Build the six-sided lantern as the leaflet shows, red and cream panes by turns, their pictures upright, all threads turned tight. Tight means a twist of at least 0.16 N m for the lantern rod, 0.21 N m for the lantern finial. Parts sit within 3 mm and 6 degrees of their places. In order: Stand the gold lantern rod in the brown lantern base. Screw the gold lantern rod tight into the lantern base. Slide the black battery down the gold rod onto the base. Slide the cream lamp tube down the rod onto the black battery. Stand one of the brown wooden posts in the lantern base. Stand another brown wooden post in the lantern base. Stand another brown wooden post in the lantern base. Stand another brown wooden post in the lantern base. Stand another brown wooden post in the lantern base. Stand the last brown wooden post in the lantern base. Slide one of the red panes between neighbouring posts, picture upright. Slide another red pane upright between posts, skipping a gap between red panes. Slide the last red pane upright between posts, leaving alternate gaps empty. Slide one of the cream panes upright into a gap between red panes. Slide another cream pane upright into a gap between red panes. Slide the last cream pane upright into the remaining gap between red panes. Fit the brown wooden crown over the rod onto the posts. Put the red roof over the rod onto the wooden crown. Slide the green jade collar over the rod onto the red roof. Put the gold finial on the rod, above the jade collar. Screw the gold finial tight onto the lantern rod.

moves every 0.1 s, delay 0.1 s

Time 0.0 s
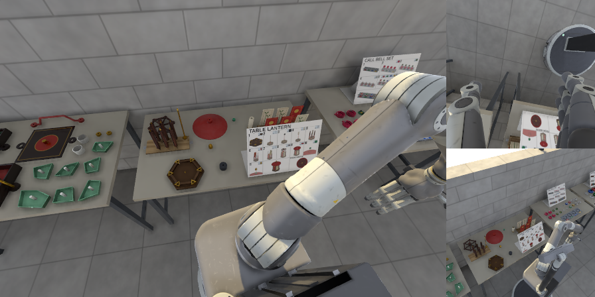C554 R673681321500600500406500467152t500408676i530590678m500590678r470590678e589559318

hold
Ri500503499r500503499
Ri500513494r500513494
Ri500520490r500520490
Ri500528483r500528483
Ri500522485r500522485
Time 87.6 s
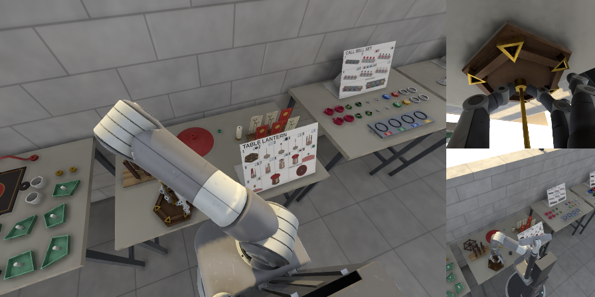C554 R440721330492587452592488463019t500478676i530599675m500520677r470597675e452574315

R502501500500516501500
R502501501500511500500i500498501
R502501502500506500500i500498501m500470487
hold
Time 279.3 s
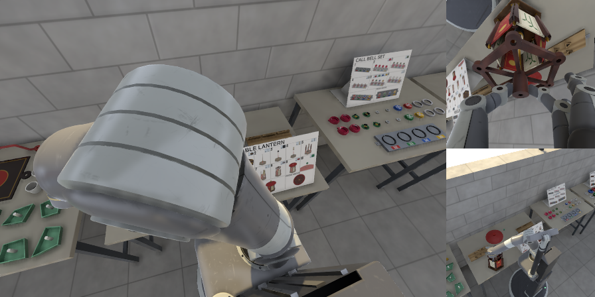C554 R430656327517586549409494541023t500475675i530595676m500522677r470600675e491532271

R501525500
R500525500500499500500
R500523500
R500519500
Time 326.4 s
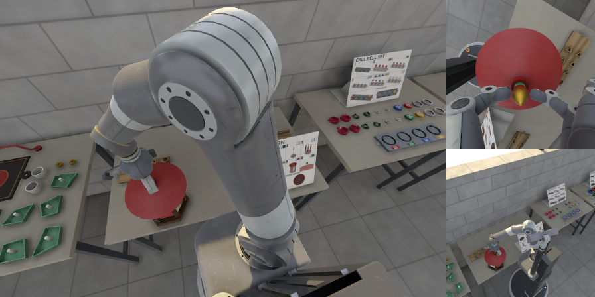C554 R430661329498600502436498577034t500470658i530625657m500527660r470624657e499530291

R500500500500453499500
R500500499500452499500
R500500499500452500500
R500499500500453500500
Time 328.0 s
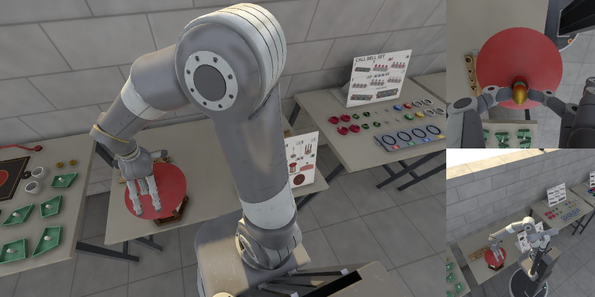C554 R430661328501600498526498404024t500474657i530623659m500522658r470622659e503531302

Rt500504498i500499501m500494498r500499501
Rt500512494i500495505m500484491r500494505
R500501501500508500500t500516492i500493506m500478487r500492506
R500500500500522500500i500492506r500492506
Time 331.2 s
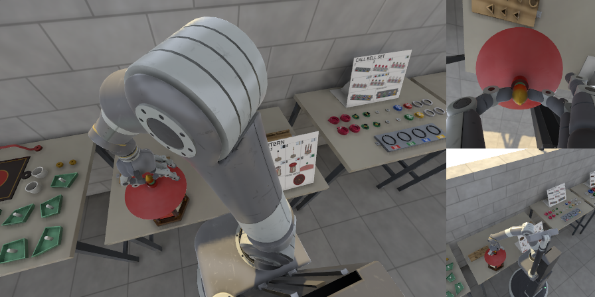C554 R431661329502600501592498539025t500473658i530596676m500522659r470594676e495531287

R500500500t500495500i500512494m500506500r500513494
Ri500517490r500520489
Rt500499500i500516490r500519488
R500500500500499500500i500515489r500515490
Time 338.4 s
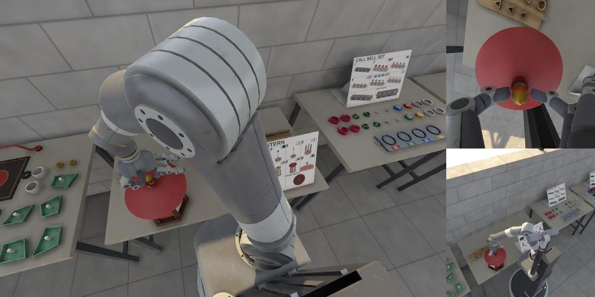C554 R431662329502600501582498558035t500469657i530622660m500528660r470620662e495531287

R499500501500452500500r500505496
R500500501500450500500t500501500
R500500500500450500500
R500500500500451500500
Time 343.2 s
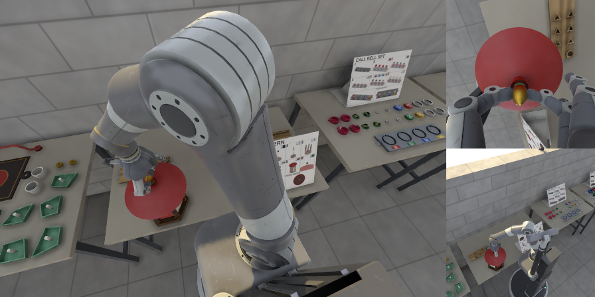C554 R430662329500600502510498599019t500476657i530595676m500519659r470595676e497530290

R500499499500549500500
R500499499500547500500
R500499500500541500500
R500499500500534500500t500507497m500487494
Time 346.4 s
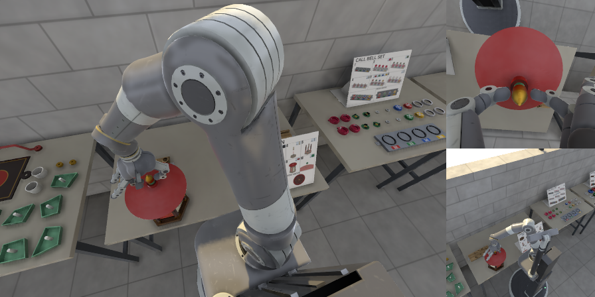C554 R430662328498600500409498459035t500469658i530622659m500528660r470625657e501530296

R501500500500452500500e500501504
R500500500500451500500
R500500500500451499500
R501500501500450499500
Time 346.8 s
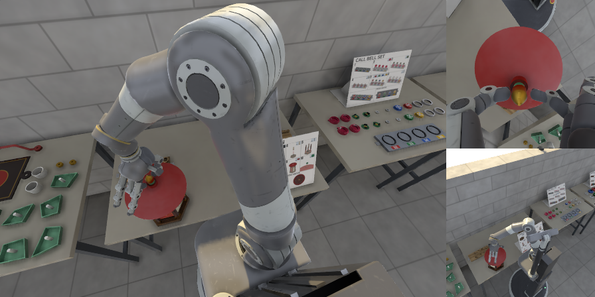C554 R430662328499600498462498408035t500469658i530622659m500528660r470625657e502531299

R501500500500455500500t500509500i500503498m500492500
R501500500500466500500t500502499m500497499
R500500500500479500500t500507498i500499500m500490496r500495504
R500500500500491500500t500498500i500501499m500495500r500501500
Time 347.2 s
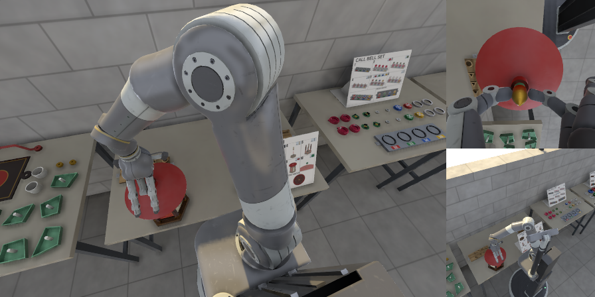C554 R430662328501600498522498402027t500473658i530624658m500524659r470625657e502531302

Rm500497501r500501499
Rt500502499i500501500m500496499r500501500
R500500500t500509496i500493506m500487493r500494505
R500500500500508500500t500515493m500479487r500493506
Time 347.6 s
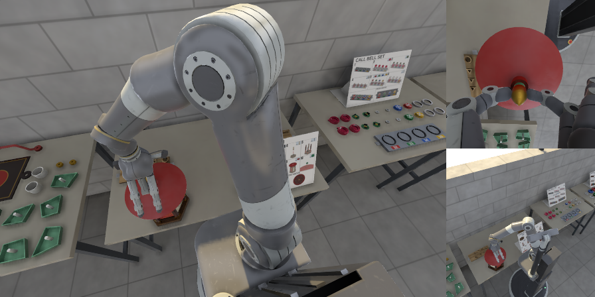C554 R430662328501600499526498404024t500473657i530625657m500520659r470624657e503531302

R500500500500521500500t500514493i500490508m500479487r500492506
R499499500500534500500t500516493i500494504m500477487r500492506
R499499500500544500500i500496503r500492506
R500499500500548500500r500492505
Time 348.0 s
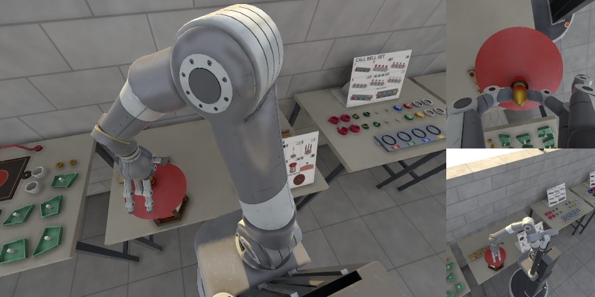C554 R430662328500600498487498401020t500475657i530609670m500519658r470614665e502531301

R500499500500549500500i500501499m500476487r500492505
R499499500500550500500r500492505
R500499500501550500500m500477487r500492505
R500500500501549500500t500514493i500496502r500492505
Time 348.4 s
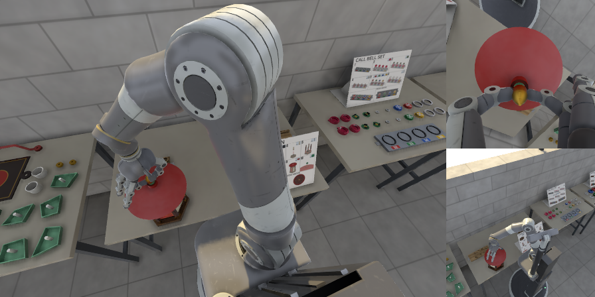C554 R430662328499600498421498438020t500476657i530608670m500519659r470605671e501531298

R500500500500548500500i500495503m500478488r500494503
R500499501500547500500t500513494i500494503m500479489
R500500501500547500500i500495503
R500500500500547500500i500496502r500498501
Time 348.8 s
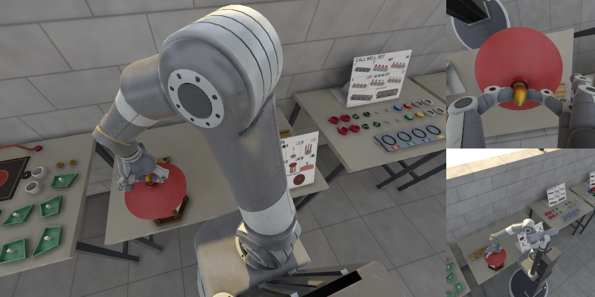C554 R430662329498600500400498508020t500476657i530603673m500519659r470597675e500530295

R501500500500547499500i500496502r500497501
R501500500500547499500
R501500500500548500500
R501500500500549500500t500512494i500497501m500480489
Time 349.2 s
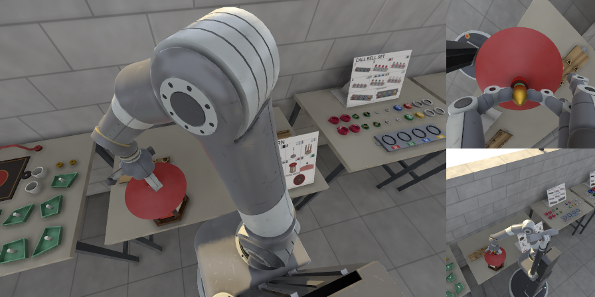C554 R430662329499600502432498573020t500476657i530599675m500519659r470594676e499530293

R501500500500549500500
R501500500500549500500
R501500500499549500500i500498501
R501500499499550500500e494501492
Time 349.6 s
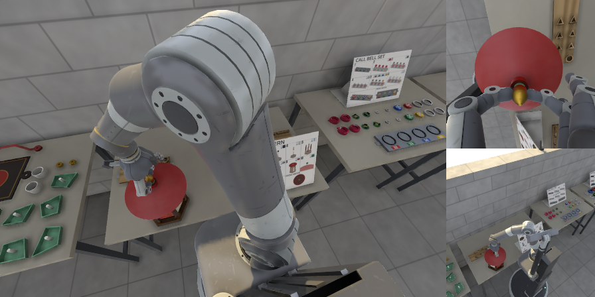C554 R430662329500600502501498600020t500476657i530596676m500519659r470594676e498530291

R501500499500550500500
R501500499500546500500
R501500499500538500500
R500500499500530500500
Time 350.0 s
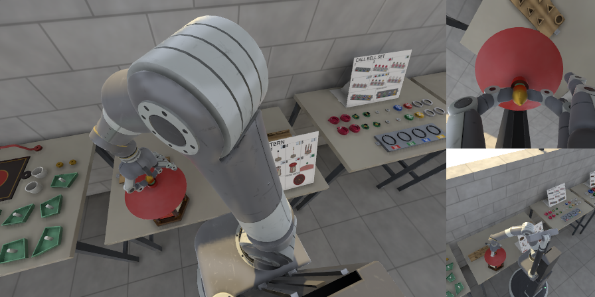C554 R431662329501600502567498574020t500476657i530595677m500519659r470594676e496531288

R500500499500524500500
R501500499500520500500
R500500499500517500500
R500500500499512500500
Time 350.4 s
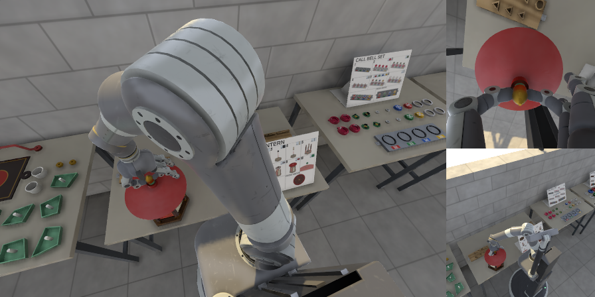C554 R431662329502600501588498547020t500476657i530595677m500519659r470594676e495531287

R500500500499506501500
hold
R500500499500501500500
hold
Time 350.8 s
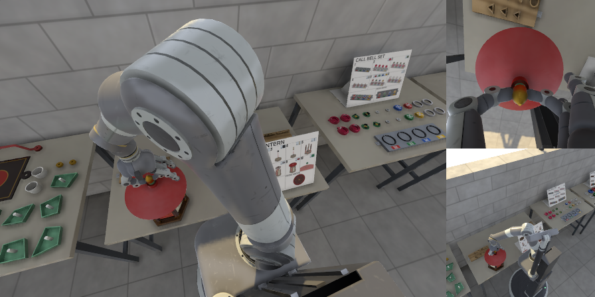C554 R431662329501600501591498541020t500476657i530595677m500519659r470594676e494531287

hold
Rt500507497m500488495
Rt500501500m500498500
Rt500499500m500501500
R501500500t500497500m500502500
Rt500496500m500502500
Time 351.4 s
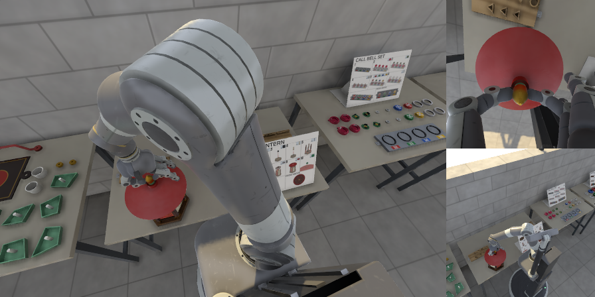C554 R431662329502600501592498540023t500475658i530595677m500521660r470594676e494531287

Rt500493500i500507497m500507500r500507497
Rt500489502i500517491m500512500r500517491
Rt500493501i500523486m500509500r500520488
Rt500497500i500519487r500519487
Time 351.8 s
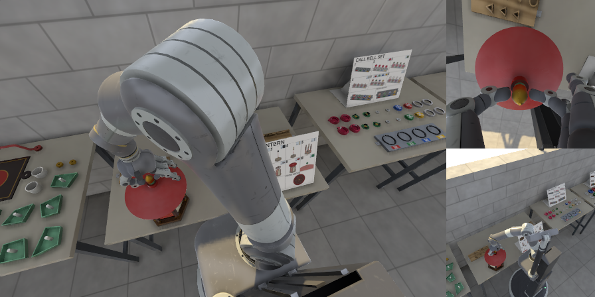C554 R431662329502600501592498540036t500468658i530601674m500528660r470601674e494531287

Ri500512491r500515489
Ri500508493r500510492
R500499500i500505495r500506495
hold
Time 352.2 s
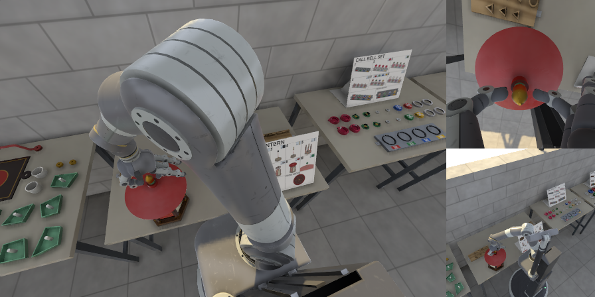C554 R431662329502600501592498540044t500465658i530621660m500533660r470622659e494531287

Ri500502498
R500496500
R500487500
R501475500t500497502m500503502
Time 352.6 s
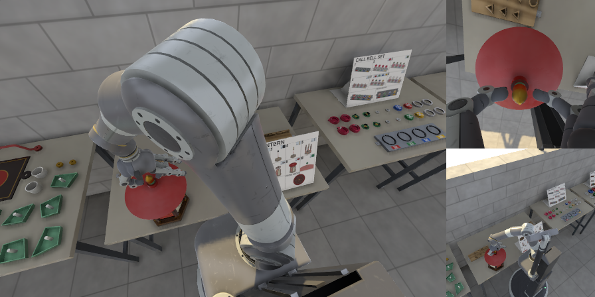C554 R431661329502600500592498540044t500465658i530624657m500533660r470624657e495531286

R503463498
R506455497
R509452495500500500500m500501500
R513456493
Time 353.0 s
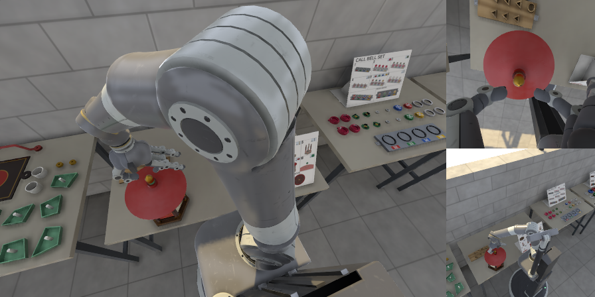C554 R432646328501600501592499540049t500463659i530624657m500535662r470624657e505527284

R515465491499500500500
R514475492
R511485494499500500500
R507492496
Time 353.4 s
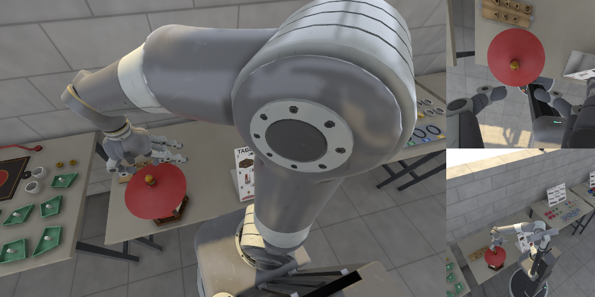C554 R438630325500600501592500539050t500462660i530624657m500535662r470624657e519525280

R505495497
R503497498
hold
hold
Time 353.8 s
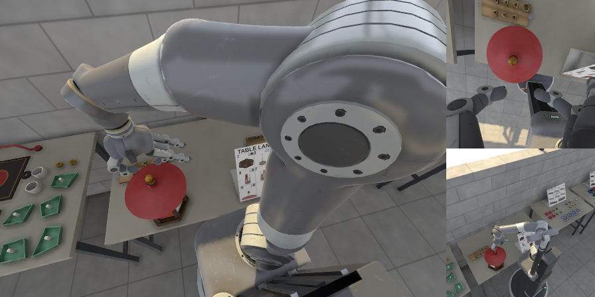C554 R441627323500600500592500539050t500462660i530624657m500535662r470624657e522524279

R500500500
hold
hold
hold
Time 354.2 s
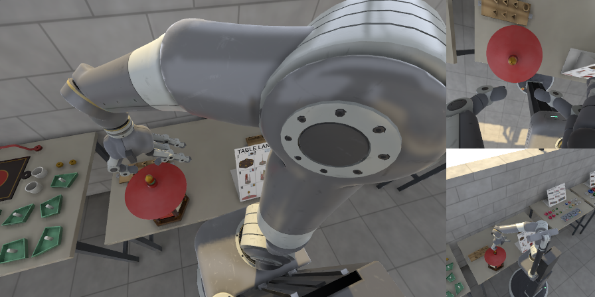C554 R441627323500600500592500539050t500462660i530624657m500535662r470624657e522524279

hold
hold
hold
hold
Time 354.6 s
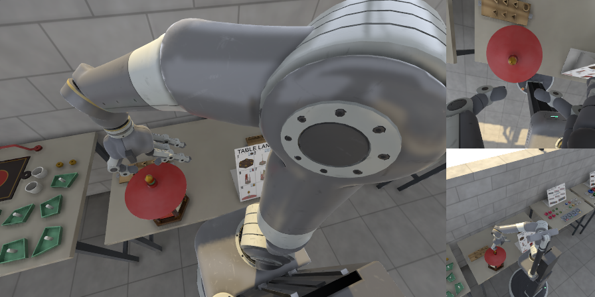C554 R441627323500600500592500539050t500462660i530624657m500535662r470624657e522524279

hold
hold
hold
hold
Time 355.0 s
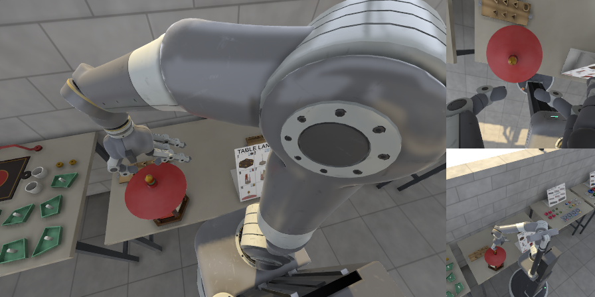C554 R441627323500600500592500539050t500462660i530624657m500535662r470624657e522524279

done
